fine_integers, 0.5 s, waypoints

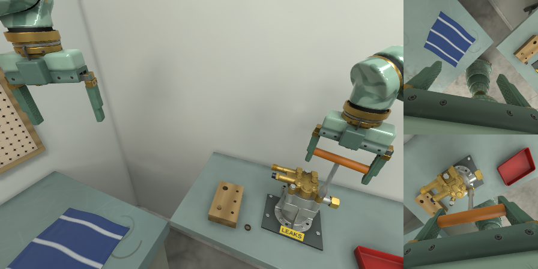R 441 -353 1117, 0 0 -100, -72 -69 0, 104. L 516 221 1239, 0 0 -100, 0 -100 0, 110. Base. Camera 149 -10 1413, 84 -9 -54, -11 -99 0
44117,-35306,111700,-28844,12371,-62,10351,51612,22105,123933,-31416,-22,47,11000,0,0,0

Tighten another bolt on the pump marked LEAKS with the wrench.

44170,-35355,111647,-26218,17173,-163,9333,51633,22096,123925,-31416,-21,48,11000,2,2,0
